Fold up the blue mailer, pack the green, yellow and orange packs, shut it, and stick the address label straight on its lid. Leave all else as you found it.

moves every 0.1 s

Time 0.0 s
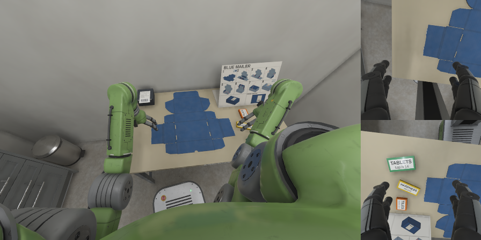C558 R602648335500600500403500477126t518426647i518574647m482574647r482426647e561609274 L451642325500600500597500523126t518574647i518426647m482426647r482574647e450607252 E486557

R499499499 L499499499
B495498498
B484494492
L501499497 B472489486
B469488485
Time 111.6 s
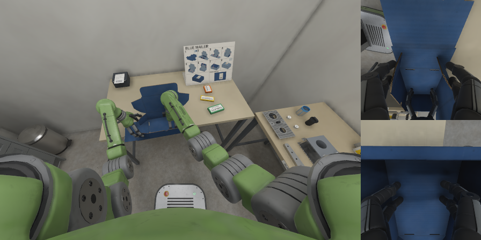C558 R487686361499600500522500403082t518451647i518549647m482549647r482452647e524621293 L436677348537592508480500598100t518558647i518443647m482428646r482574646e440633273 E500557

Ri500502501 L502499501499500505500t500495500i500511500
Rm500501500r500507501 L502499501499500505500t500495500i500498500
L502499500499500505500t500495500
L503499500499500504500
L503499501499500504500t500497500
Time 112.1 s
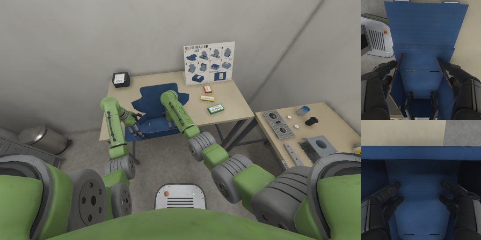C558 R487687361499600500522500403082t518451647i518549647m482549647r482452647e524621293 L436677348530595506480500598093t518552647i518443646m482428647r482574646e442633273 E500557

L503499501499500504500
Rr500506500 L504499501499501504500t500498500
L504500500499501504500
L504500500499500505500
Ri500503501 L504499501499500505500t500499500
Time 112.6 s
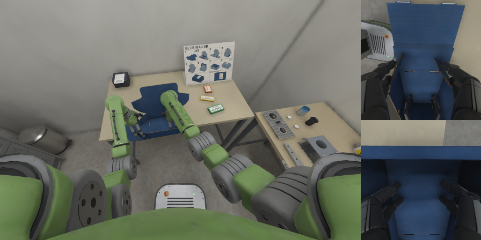C558 R487687361500600500522500403082t518451647i518549646m482549646r482452646e524621293 L437676348522597505480500598092t518550647i518442646m482428647r482574646e443632273 E500557

Rr500506501 L505499501499500504500
L505499501499500504500t500503501i500502501m500501501r500498501
L505499501499500504500t500501501i500517501m500517504r500483505
Rr500505501 L505499501499500504500t500487500i500536498m500538505r500462506
L508500502499500505500t500471497i500551490m500557501r500443502
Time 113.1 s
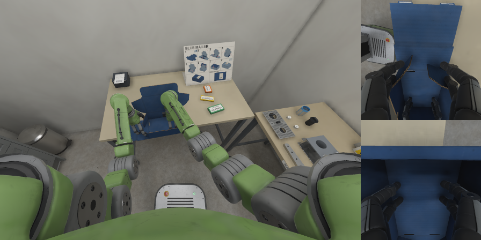C558 R487687361500600500522500403081t518451647i518548646m482549646r482452647e524621293 L439676348515599503480500598062t518543647i518466647m482442650r482554651e445632274 E500557

L516500504499500506500t500473496i500540489m500554498r500448498
L524499506499500507500t500478494i500527489m500543489r500461489
Rm500501501 L529498506499500507500t500515501i500469506m500483495r500518495
L530498506499500507500m500467498r500533497
L529499506499500506500t500520503m500460499r500539498
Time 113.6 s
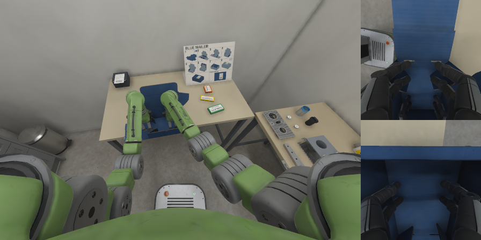C558 R487687361499600500522500403082t518451647i518549646m482549646r482452647e524621293 L451676351502600501480499598056t518538646i518466646m482464646r482537646e450632275 E500557

Rr500504501 L524499505499500504500m500473497r500527496
Ri500504502 L514499503m500483497
L506500501
Lm500496500r500502500
Lm500499501r500498501
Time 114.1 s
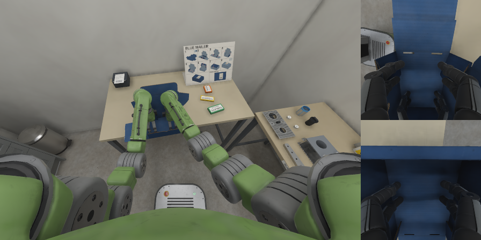C558 R487687361500600500522500403082t518451647i518549647m482549647r482452647e524621293 L456675352500600500480500598068t518542647i518458646m482446644r482555643e453631277 E500557

Lm500502502r500495502
Ri500504501r500503501 Lm500504502r500493503
L501501500m500506502r500492503
Lm500507501r500493502
Lm500507501r500493501
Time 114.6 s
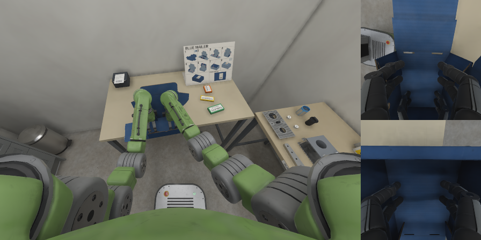C558 R487687361500600500522500403081t518451647i518548647m482549647r482452647e523621293 L456675352500600500480500598068t518542647i518458646m482453646r482545646e453631277 E500557

Ri500505501 Lm500506501r500495501
Lm500505501r500496501
Rr500503500
L497488498499498499500t500502500i500497500m500499500r500501500
L490467495499495497500r500503500
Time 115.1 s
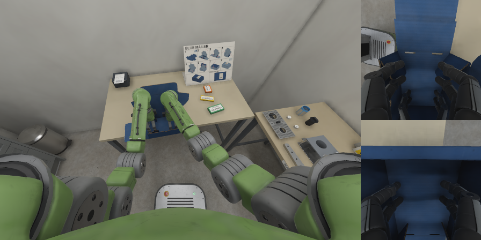C558 R487687361500600500522500403082t518451647i518549647m482549647r482452647e523621293 L455674351501600500479500598069t518543647i518458646m482459647r482541647e453630277 E500557

Ri500505501r500502501e504511492 L481463489499487493500m500497500e489476495
Rr500502501e504512491 L471481480497476486500r500503499e482479485
L465499474495469480500
L463506473495466478500
Rr500502501 L463507473496465479500
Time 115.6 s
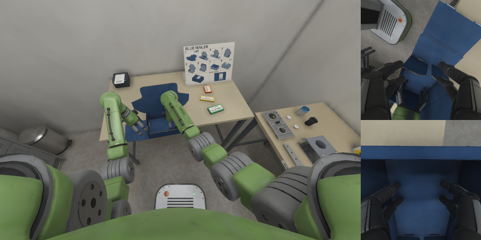C558 R487687361500600500522500403081t518451647i518548647m482549647r482452647e524622293 L440667340531595502438518576073t518544647i518456646m482456647r482544646e445624269 E500557

L464508472496466479500
L465511472496466479500
Rr500501500 L466516471495466479500
Ri500506500 L466523471495466479500
Rm500501500 L466532472496467479500
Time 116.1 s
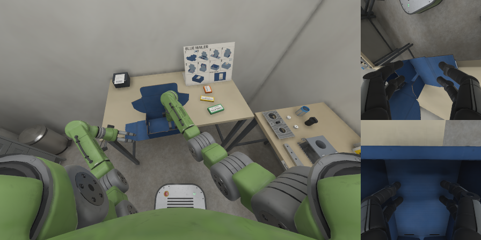C558 R487687361500600500522500403081t518451647i518548647m482549647r482452646e524622293 L423673327556580521419549532073t518544647i518456646m482456647r482544646e439625257 E500557

Rr500501501 L466539473496467480500
R504518493 L468544473496468481500
Ri500506501 L469547473496468481500
Rm500501501 L469549473496468481500
Ri500507501 L476538479496475486500
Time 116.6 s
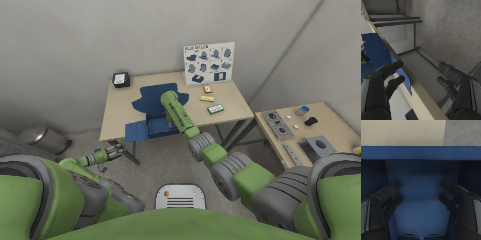C558 R487687361499600500522500403081t518451647i518548646m482549646r482451646e524622293 L405697313561557555442579481073t518544647i518456646m482456647r482544646e433632251 E500557

L489520489497488494500
hold
hold
Ri500507502r500500501
hold
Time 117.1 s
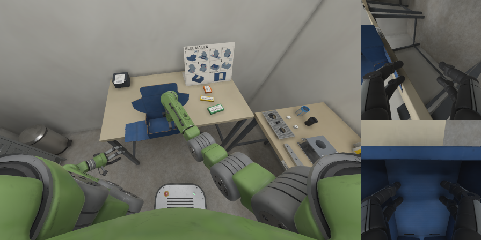C558 R487687361499600500522500403081t518451647i518548646m482549646r482452647e524622293 L403700311559557557445580476073t518544647i518456646m482456647r482544646e432633250 E500557

Rm500501502 L502501502500500500500
L509509511
Ri500508501 L516517520
Rm500502501 L520521525
L519516524
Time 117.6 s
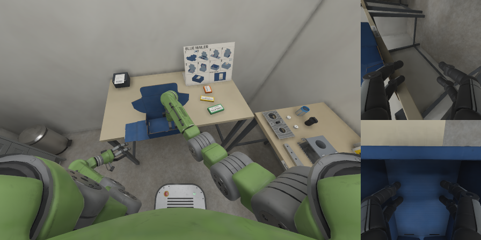C558 R487687361500600500522500403081t518451647i518548647m482549647r482452647e524622293 L410707319559557557446580476073t518544647i518456646m482456647r482544646e433635252 E500557

L511492515499502501500
Rm500502500 L501465506499505501500
L498454503498509502500m500499499
Ri500508500 L501456504497513502500
Rr500499500 L504459508496517502500
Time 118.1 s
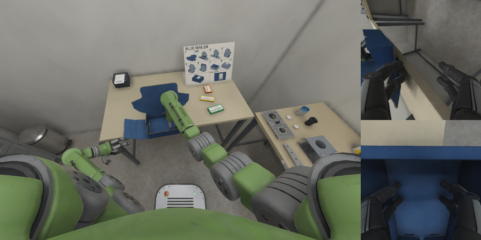C558 R487687361500600500522500403081t518451647i518548647m482549647r482452647e523622293 L411690323565561546440578482073t518544647i518456646m482457646r482544646e434631254 E500557

Ri500509500 L507462512495520502500m500498500
L511463515494521502500m500497500
Rr500499501 L514465517495520502500
L519469520496516502500
Rr500498501 L522473522497512502500
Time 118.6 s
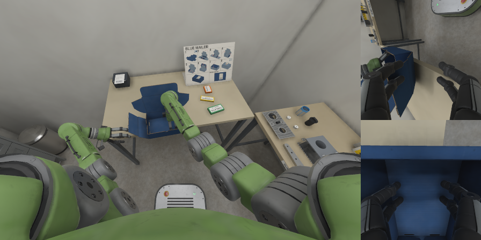C558 R487687361500600500522500403082t518451647i518549646m482549646r482452646e524622293 L418674329572566520433574495073t518544647i518456646m482456646r482544646e428620265 E500557

L525477522
Rm500501501 L528481520m500498500
L530485518500501499500
Rr500497501 L531489516
L530493513500500500500
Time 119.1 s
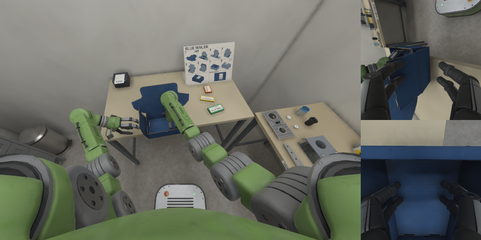C558 R487687361499600500522500403082t518451647i518549646m482549646r482452647e524622293 L433664340573567514432574498073t518544647i518456646m482456646r482544646e432617269 E500557

L530496510499499500500
L530500507498498499500
Ri500509501 L530503505497496499500
Rm500501501r500496501 L526506503497496499500
L522508502496496500500
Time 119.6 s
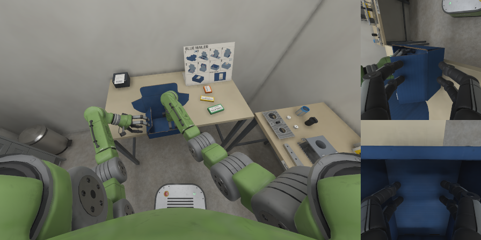C558 R487687361499600500522500403082t518451647i518549647m482549647r482452647e524622293 L447665342573567515433574491072t518544647i518456646m482456646r482544646e439619266 E500557

L520507502496497505500m500497501
Rr500496500 L518504503496498511500
L515504503496499516500
L511506502495499519500
L508508502495500521500m500501500
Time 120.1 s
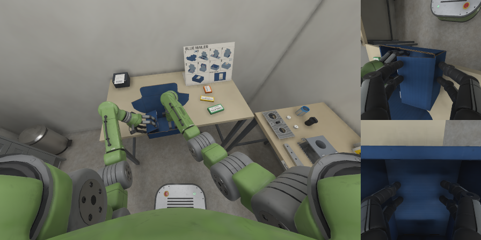C558 R487687361500600500522500403081t518451647i518549647m482549647r482452647e523622293 L454668343557582511420558484072t518544647i518456646m482454647r482544646e444620264 E500557

Rr500496500 L507510502496500521500i500499501
L503511501497500519500
Ri500510500 L498513500497500516500i500500501m500502500
L496515499497500513500
Rr500495500 L495517499498500511500i500502500
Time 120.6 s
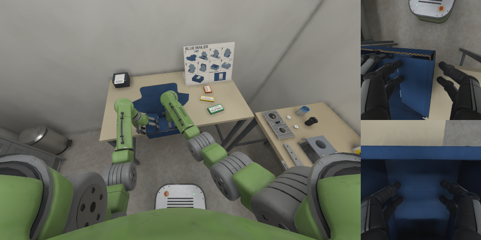C558 R487687361500600500522500403081t518451647i518548647m482549647r482451646e523622293 L453675343527596506406528482074t518544647i518454647m482454647r482544646e448621264 E500557

L493516499498500510500i500502500
L492514499498500510500i500503500
Ri500511500 L492511498497500514500m500503499e504506502
Re504508492 L494508498496500517500e506506503
Rr500495501 L495506499496500519500i500504499m500504499
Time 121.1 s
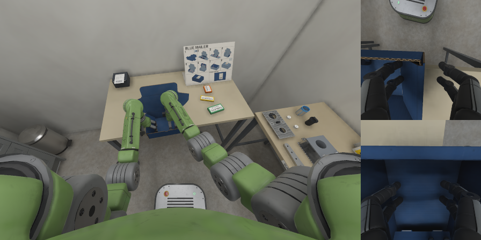C558 R487687361500600500522500403081t518451647i518548647m482549647r482451646e523622293 L449681342507600501402507481074t518544647i518454647m482454646r482544646e450623265 E500557

Rm500501500 L496504500497500518500i500504499
Rm500501500 L497503500498500512500m500503500
Li500503500
Lm500502501
hold
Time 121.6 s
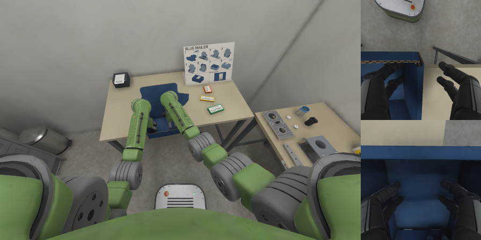C558 R487688361500600500522501403082t518451647i518549646m482549646r482451647e523622293 L447682342490599498402490481072t518544647i518456646m482457646r482544646e452624267 E500557

Lm500501501
Lt500490500i500499500m500499500r500492500
Ri500511500m500501501 Lt500479501r500488501
Rr500494500 Lt500479500i500506500m500506500r500486500
Lt500479499i500514501m500514501r500486500
Lt500479497i500513501r500486499
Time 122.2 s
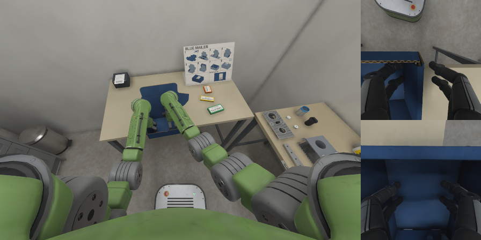C558 R487687361499600500522500403082t518451647i518549646m482549646r482451647e523622293 L447682342490599498402490481046t518521647i518459647m482459647r482531647e452624267 E500557

L500500500t500480496m500510500r500487499
Ri500512500 Li500505500r500487498
Li500503500m500503500r500487498
Lt501492497r500487498
hold
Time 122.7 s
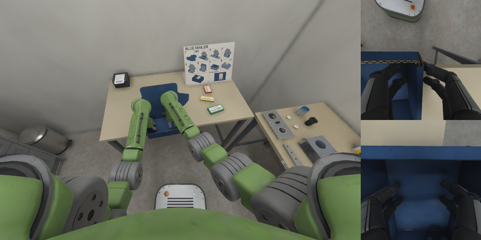C558 R487688361499600500522500403082t518451647i518549646m482549646r482452647e523622293 L447682342490599498402490481023t518504644i518465648m482465648r482511645e452624266 E500557

hold
Lt500497498r500493498
Rr500493500 Lt499495497r500494498
Ri500512501 Lt500505502i500502499m500502499r500504503
L500500500501500495500t500498500i500512497m500512497r500499500
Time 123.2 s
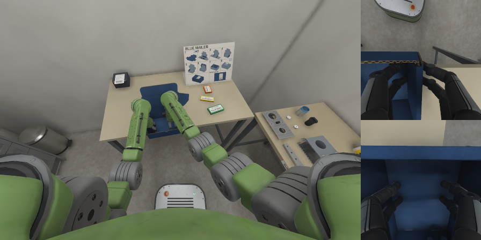C558 R487688361499600500522500403082t518451647i518549646m482549646r482451647e523622293 L447682342490599498402490481024t518504645i518465648m482465648r482505644e452624266 E500557

L498500501502500490500t500486493i500530491m500530491r500482490
L497500500502500490500t500474483i500543482m500543482r500466476
Ri500512500 L498500500502500493500t500473481i500544480m500544480r500465474
Li500539482m500539482r500468476
Lt500479484i500529486m500529486r500472478
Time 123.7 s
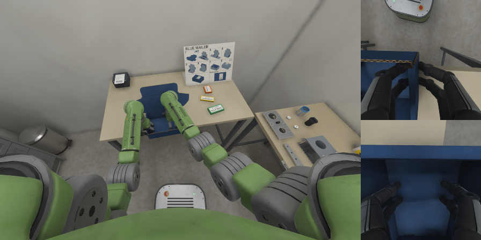C558 R487687361500600500523500403082t518451647i518549647m482549647r482450647e524622293 L447683342503600501402503481003t519499642i518480644m482481644r482499642e451625265 E500557

Rr500495500 L502497502500500500500
hold
hold
Rm500500501 L502498502500500502500t500481487i500527488m500526488r500474481
L503500502500500504500t500484489i500522491m500522491r500478485
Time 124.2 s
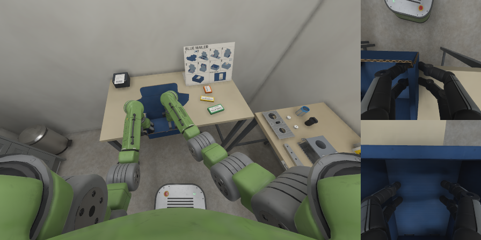C558 R487687361500600500523500403082t518451647i518549647m482549647r482450646e523622293 L447683342502600500402502481003t519499642i518480644m482480644r482499642e451625265 E500557

L503503502t500486491i500519493m500519493r500481487
L502507502t500487492i500516494m500516494r500483489
Rr500496500 L502511502500500501500t500488492i500515495m500514495r500484490
Rm500501500 L502515502499500502500t500489493i500513496m500513496r500485491
Ri500512499r500498500 L503518502498500503500t500491495i500517494m500517494
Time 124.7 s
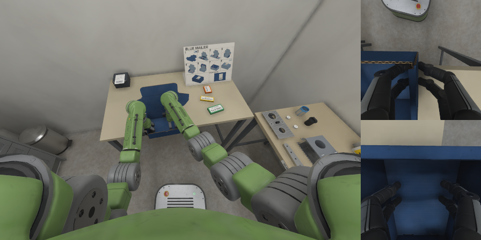C558 R487688361500600500523500403081t518451647i518549647m482547647r482448646e523622294 L446684343499600501402499482004t519498641i518479644m482479644r482499641e451625267 E500557

Rm500503500r500500501 L503520501i500517494m500517494r500487493
L503519501m500516494
Rm500503501r500501501 L503517500i500515495m500515495
hold
Rm500503501
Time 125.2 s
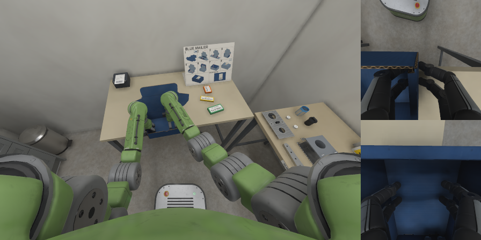C558 R487688361499600500523501403083t518451647i518550646m482548646r482449647e523622294 L446687344498600501402498482004t519500642i518480643m482481643r482500641e451626267 E500557

Rr500502500
Ri500509500
R504516495i500508500m500504501 L502512499t499491495i500514496m500513496r500487493
R506505495500503500500i500507501r500503501 L502506499499500499500
R508490496501505500500i500506501 L502499500499499498500
R506472504501502500500i500499500r500506501 L502498503500497499500
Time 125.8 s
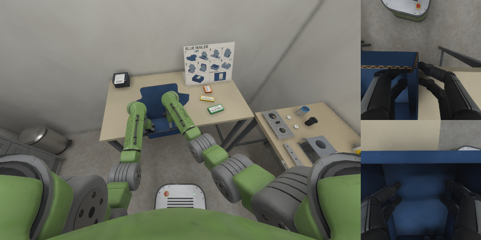C558 R488687359499600499521499402091t518451647i518558647m482550647r482448646e525623291 L447687342499600501402499482004t518500642i518480643m482480643r482500641e451625265 E500557

R501457514501501500500i500492500m500499500r500503500 L502499507500494500500t500491495
R500452523501509500500i500491500r500500499 L503499512500491500500m500514495
R503454529501518500500 L503499518500487500500
R509461533500519500500m500498500r500499500 L504500524500483500500
R515470533500515500500 L505500528500481500500
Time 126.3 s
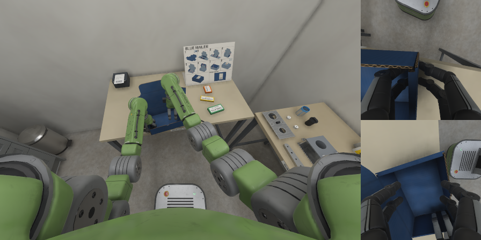C558 R490664371499600501501501400082t518451647i518550647m482550647r482451646e523611301 L448686350500600500407500463004t518501643i518480644m482480644r482500641e451623273 E500557

R516478526500512500500 L506499529500482501500
R514484517500509500500 L507499527501483501500
R509489510500506500500 L506499522501486500500
R506492506501504500500 L504499515501491500500
L502499507500495500500
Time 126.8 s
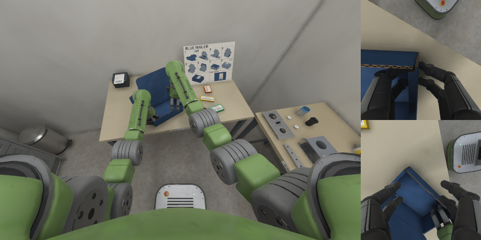C558 R495657380499600500487500401082t518451647i518549647m482549647r482451647e524601308 L450686362500600500420500441004t518501643i518480644m482480644r482500641e451618285 E500557

hold
hold
hold
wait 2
R501500498 L500499498
R501500497
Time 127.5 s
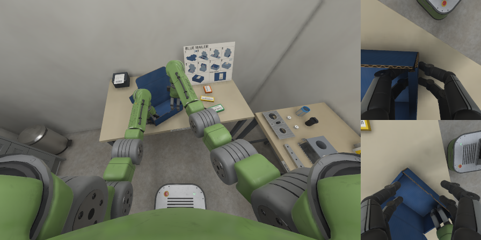C558 R496657380499600501486501401082t518451647i518549647m482549647r482451647e524602308 L451686363500600500421500438004t518501643i518480644m482480644r482500641e451618285 E500557

hold
hold
hold
Rt500504500i500496500m500496500r500505500 Lt500494497i500508498m500508498r500493497
Rt500510500i500490500m500491500r500510500 Lt500499500i500501500m500501500r500499500
Rt500511500i500489500m500489500r500511500 Lt500501500i500499500m500499500r500501500
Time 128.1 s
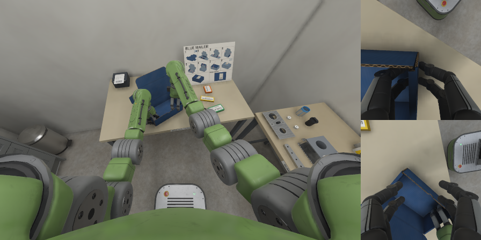C558 R496657380499600501486501401070t518458647i518543647m482543647r482457647e524602307 L451686363500600500421500438006t518501644i518479644m482479644r482501642e451618285 E500557

Rt500508500i500496500m500496500r500505500 Lt500501500i500499500m500499500r500501500
Ri500495500m500495500r500505500 Lt500502500i500498500m500498500r500502500
Rt500505500i500491499m500491499r500509499 Lt500502500i500498500m500498500r500502500
Rt500501500i500499500m500498500r500502500 Lt500514501i500491501m500491501r500515502
Ri500499500m500499500 Lt500521502i500487501m500487501r500521503
